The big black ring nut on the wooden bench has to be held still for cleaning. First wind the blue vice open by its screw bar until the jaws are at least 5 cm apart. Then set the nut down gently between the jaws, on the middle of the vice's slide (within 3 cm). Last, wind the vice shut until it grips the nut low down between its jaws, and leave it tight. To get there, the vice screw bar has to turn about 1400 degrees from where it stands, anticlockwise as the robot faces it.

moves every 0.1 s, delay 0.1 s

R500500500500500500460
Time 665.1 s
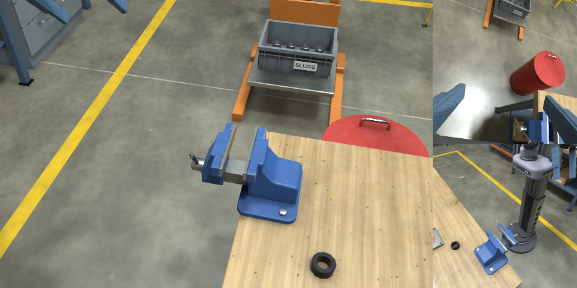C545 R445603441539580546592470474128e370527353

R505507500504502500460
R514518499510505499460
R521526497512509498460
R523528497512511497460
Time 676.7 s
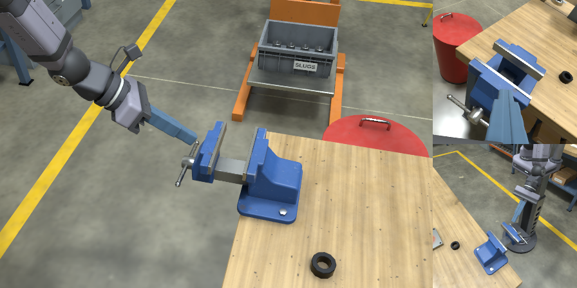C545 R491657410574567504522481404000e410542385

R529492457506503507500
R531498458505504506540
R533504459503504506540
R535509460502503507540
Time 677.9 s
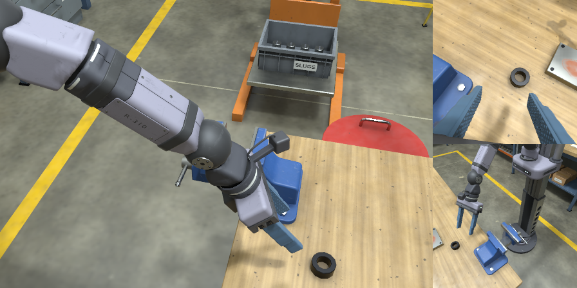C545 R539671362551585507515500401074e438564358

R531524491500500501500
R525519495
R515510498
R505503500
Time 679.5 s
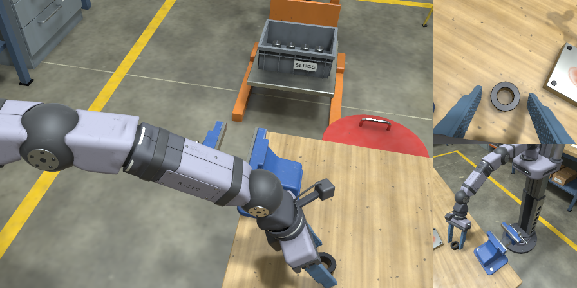C545 R555691357549587507515500401059e448602354

R500501500500500500460
R500501500500500500490
R500501500500500500490
R500501500500500500490
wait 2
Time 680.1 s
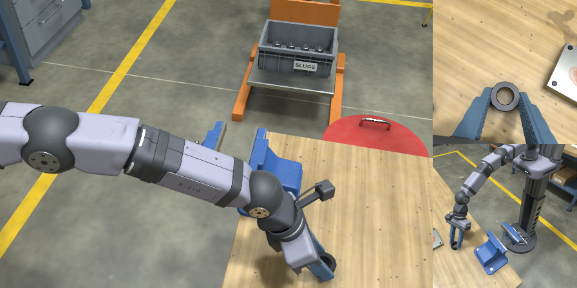C545 R555691357549587507515500401044e448603354

hold
R497491504503501499500
R494482508507502499500
R492473516510504497500
R488472523512505495500
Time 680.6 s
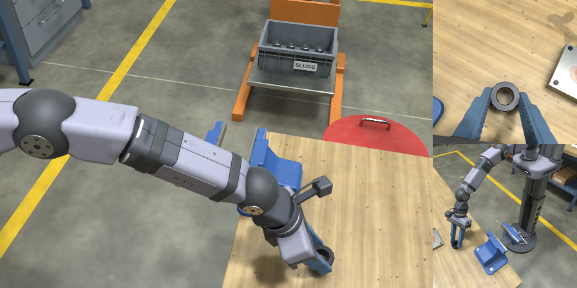C545 R553686359551585512512507401044e448595354

R488471524509506493500
R488472523505507493500
R488472524501507492500
R485470526496507491500
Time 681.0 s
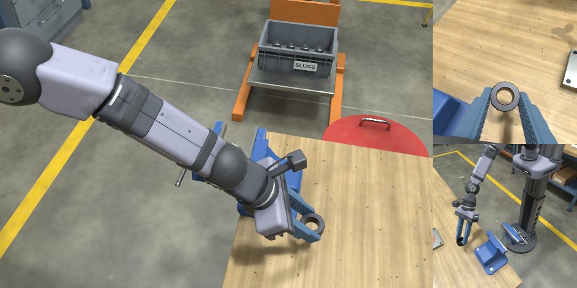C545 R548674370562577516504517402044e444576357

R483468527492507492500
R484473524491506494500
R486480519492504496500
R488484517493503497500
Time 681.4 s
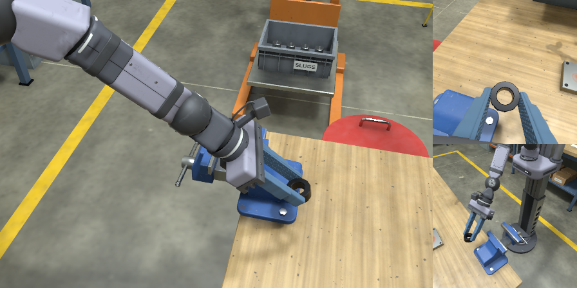C545 R541661381571571501496505400044e436562368

R486482521493504498500
R479479528491506500500
R472481533492507504500
R468489535496507508500
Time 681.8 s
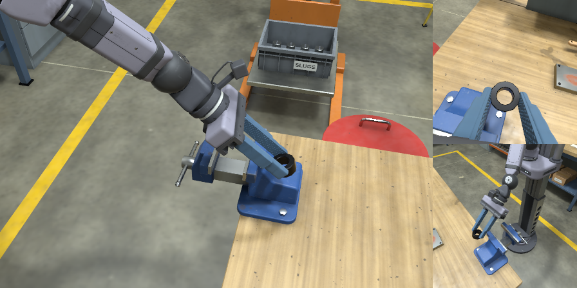C545 R534653391571569487489493401044e429556377

R467498534501507511500
R468506533506506513500
R471510531509506513500
R476511527510505511500
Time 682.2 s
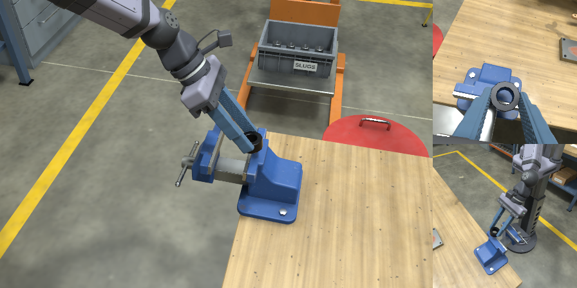C545 R519653406557580483480494402044e424554386

R483509520508503507500
R493504509504502503500
hold
hold
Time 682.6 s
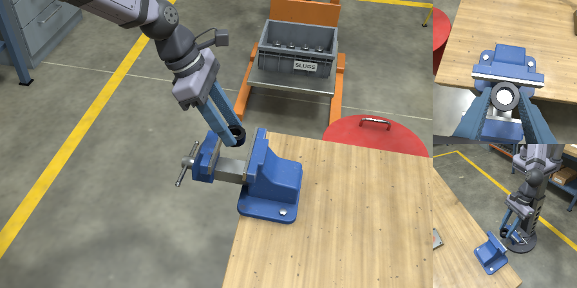C545 R513656412549587488476500403044e423554387

hold
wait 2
R501500499
hold
hold
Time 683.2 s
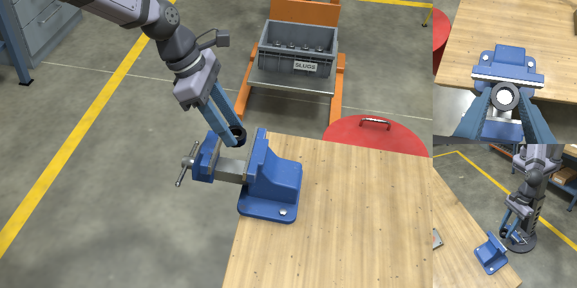C545 R514656412549587488476500403044e423555387

hold
R501506499
R502515497
R502523497
R501527499
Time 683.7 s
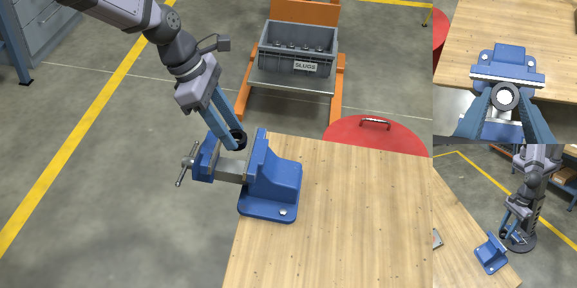C545 R514659411549587488476500403044e425556388

R501525500
R501521500
R503516499
R504512499
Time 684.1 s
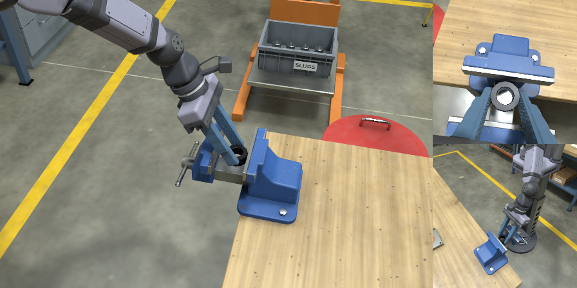C545 R515670411549587488476500403044e428562389

R505508499
R504506499
R502504499
R501503500
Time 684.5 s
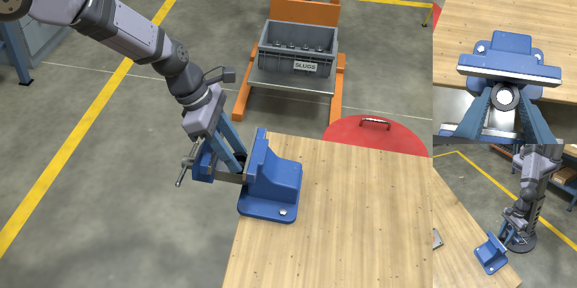C545 R517675411549587488476500403044e430566390

R500502500
hold
hold
R500500500500500500500
hold
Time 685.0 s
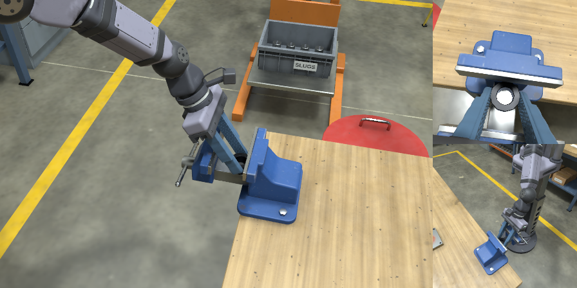C545 R517675410549586488476500403044e431566390

hold
hold
R500500500500500500522
hold
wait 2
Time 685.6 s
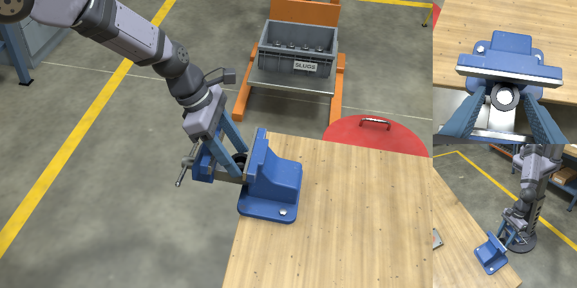C545 R517675410549586488476500403066e431566390

R500497500
R498488501
R494478501499499500500
R491467502498498498500
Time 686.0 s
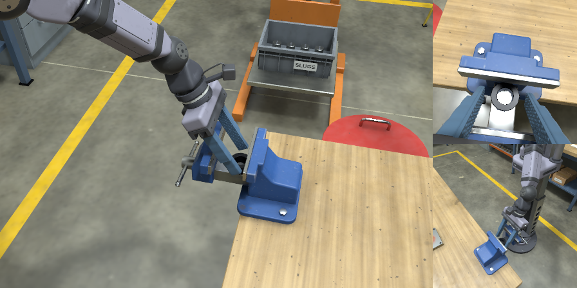C545 R517672411549586488476500403066e430565390

R486463504496497495500
R475466507492496491500
R465475510489494488460
R458486513488493487460
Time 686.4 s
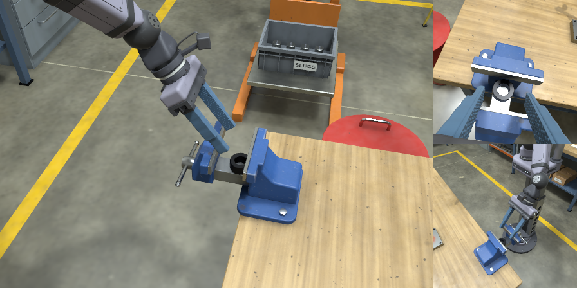C545 R508657413558580484482494402066e421553390

R456498512489494487460
R457509510489494487471
R462518506489493487500
R469524501489493486500
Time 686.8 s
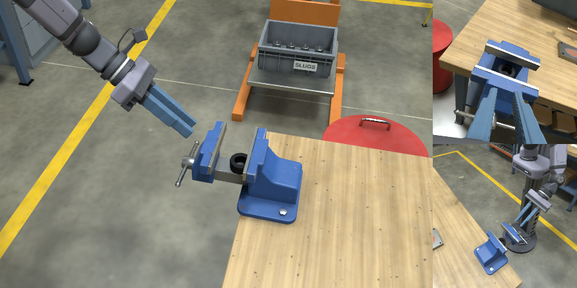C545 R491657418573565479488481402026e409550398

R479527493489494487500
R493526485490494489500
R506523479493495491500
R516518475
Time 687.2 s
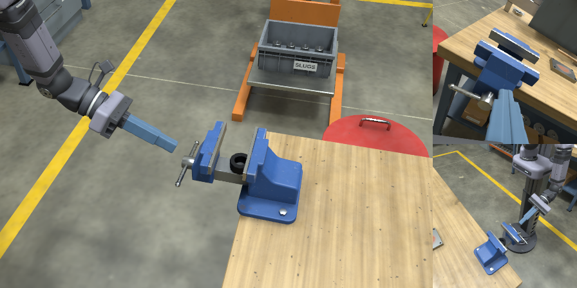C545 R482669414587545478494466406000e407562411

R517513478
R510506487
hold
hold
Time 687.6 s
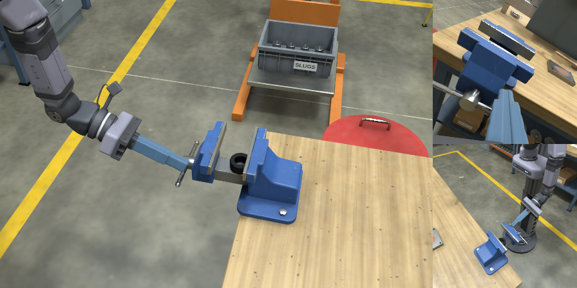C545 R487673406588542479494465406000e415569410

hold
hold
R499523493499500500500
R498545489
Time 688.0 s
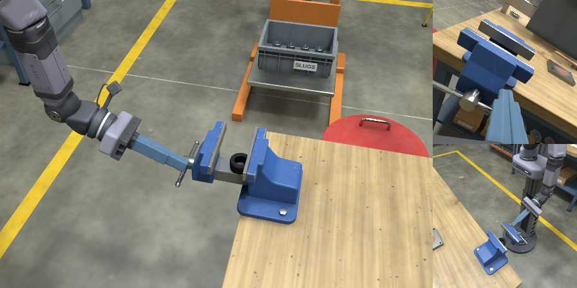C545 R487674406588542479494465406000e415569410

R501552501
R504555515
R507542532
R511520547
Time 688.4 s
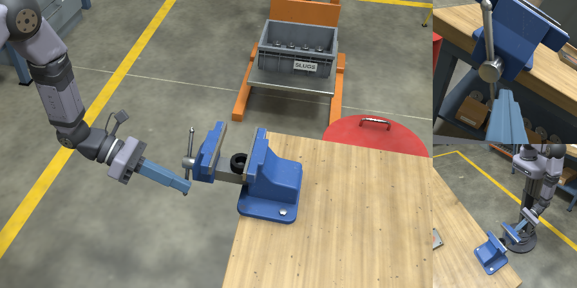C545 R488693407588541478493464407000e418588415

R512499553
R512481553
R510461539
R507448521
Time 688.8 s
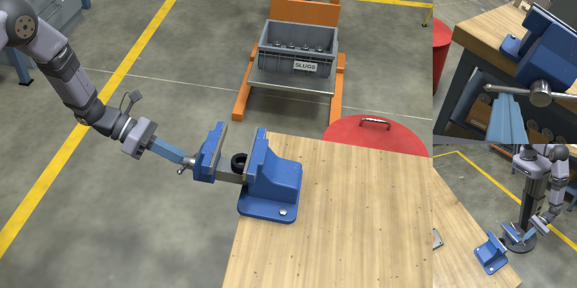C545 R493692427587542476492463407000e414594419

R503443501
R499446483
R494465462
R491484449
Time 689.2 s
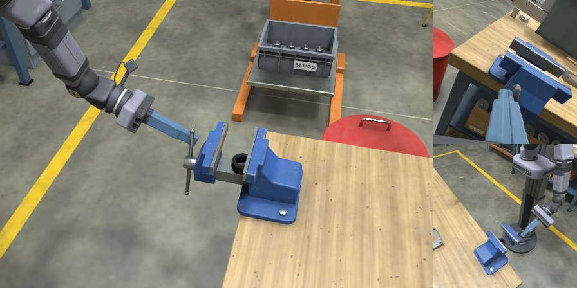C545 R492672425588543479495465407000e412574415

R490505445
R491524448
R493543466
R497554485
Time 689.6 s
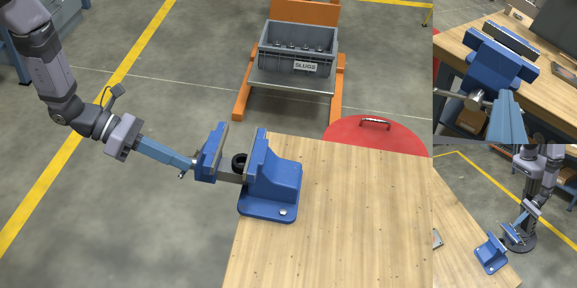C545 R489677406589542481496466406000e416570410

R501556506
R504550523
R510526542
R511508551
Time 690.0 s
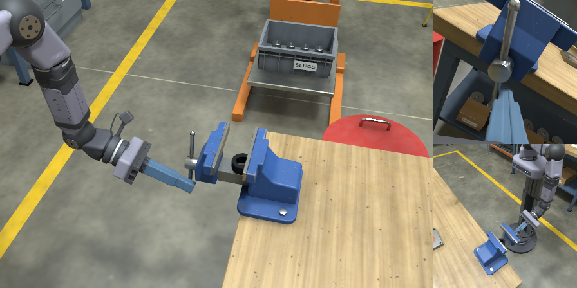C545 R491696411589541477492464407000e419591415

R512488553
R511468546
R508451528
R505443508
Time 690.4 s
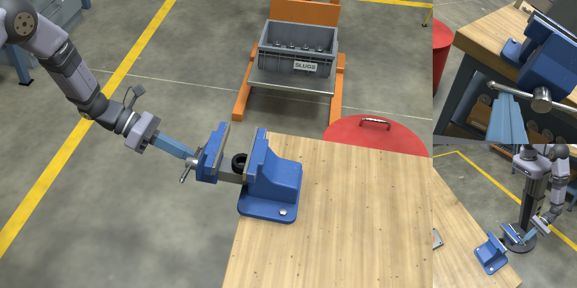C545 R494689428587543476492463407000e414592419

R500445487
R495457468
R491479453
R490497446
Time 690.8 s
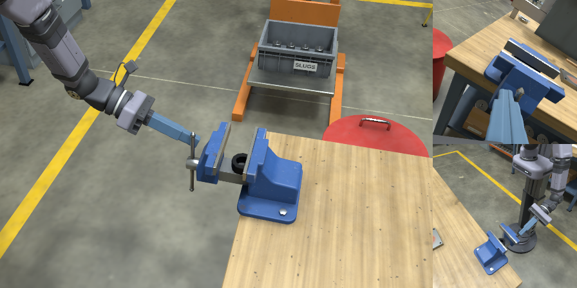C545 R493671422588543480496465406000e413572413

R491518448
R492537459
R496550478
R499557497
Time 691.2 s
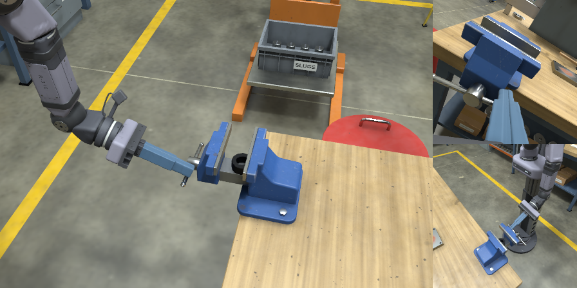C545 R490680406589541481496466406000e418573410

R503552517
R508536536
R511514549
R512497554
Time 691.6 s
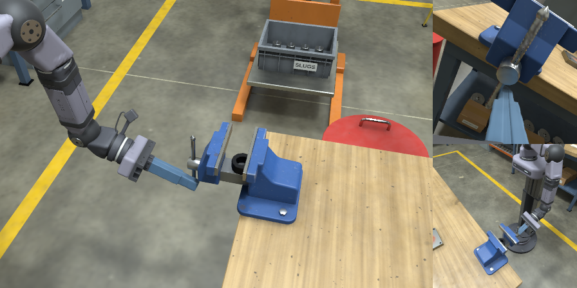C545 R493697414588541477492464407000e419593416

R512474549
R510456534
R505446513
R501443495
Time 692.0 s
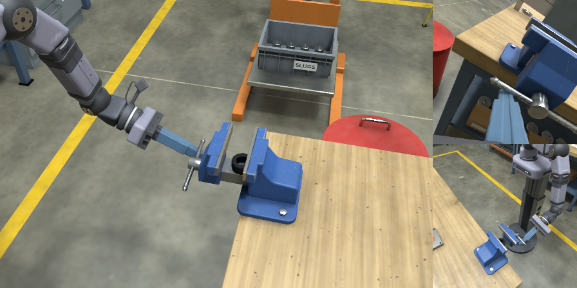C545 R496686428587543477493464407000e415589418

R498452475
R492470457
R491491449
R490509445
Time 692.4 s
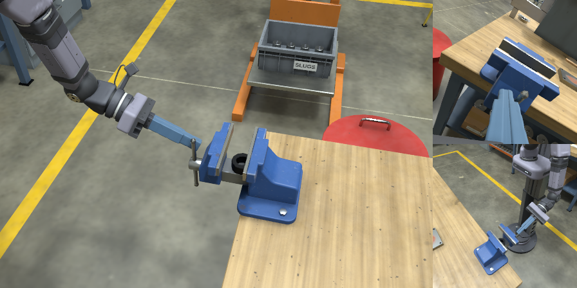C545 R494671418588543480496465406000e414570411

R491532455
R493544469
R495534482
hold
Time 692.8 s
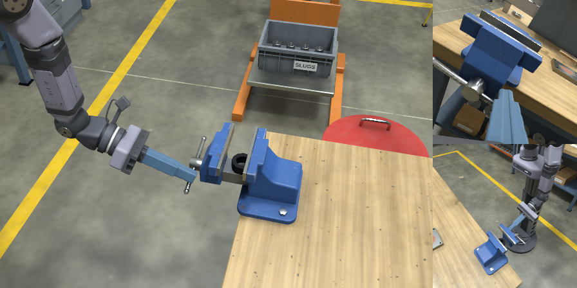C545 R491683403588542479495465406000e420576410

hold
hold
hold
hold
